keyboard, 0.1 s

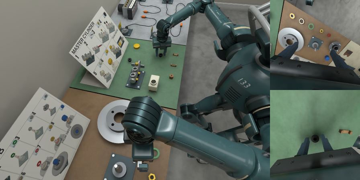R 126 769 794, 0 100 0, 100 0 7, 40. L -4 483 123, 0 100 0, -2 0 -100, 110. Base. Camera 1593, -5 83 55, 100 6 0

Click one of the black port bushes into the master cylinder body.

R> x28
